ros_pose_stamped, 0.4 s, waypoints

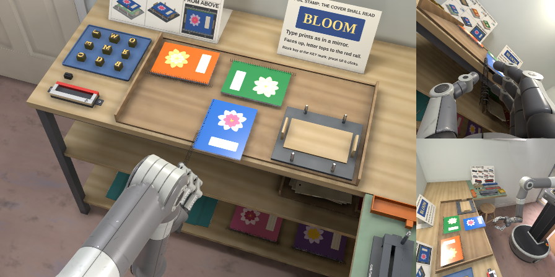R 701 -4 19, 100 2 0, 2 -77 63, 29, tips 0 -27 176, 30 24 178, 0 25 179, -30 24 178. Base. Camera -32 -344 1303, 56 19 -81, 32 -95 -1
pose: {position: {x: 0.7011, y: -0.0037, z: 0.0194}, orientation: {x: 0.663, y: 0.246, z: 0.668, w: 0.229}}
gripper: {position: 0.0290}
thumb: {thumb_x: 0.0000, thumb_y: -0.0273, thumb_z: 0.1756}
index: {index_x: 0.0303, index_y: 0.0241, index_z: 0.1777}
middle: {middle_x: 0.0000, middle_y: 0.0250, middle_z: 0.1787}
ring: {ring_x: -0.0303, ring_y: 0.0243, ring_z: 0.1780}
base: {forward: 0.0000, left: 0.0000, turn_left: 0.000}

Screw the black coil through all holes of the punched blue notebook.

pose: {position: {x: 0.7012, y: -0.0038, z: 0.0197}, orientation: {x: 0.499, y: 0.501, z: 0.506, w: 0.493}}
gripper: {position: 0.0289}
thumb: {thumb_x: 0.0000, thumb_y: -0.0269, thumb_z: 0.1755}
index: {index_x: 0.0303, index_y: 0.0242, index_z: 0.1777}
middle: {middle_x: 0.0000, middle_y: 0.0256, middle_z: 0.1786}
ring: {ring_x: -0.0303, ring_y: 0.0242, ring_z: 0.1779}
base: {forward: -0.0001, left: 0.0000, turn_left: 0.000}
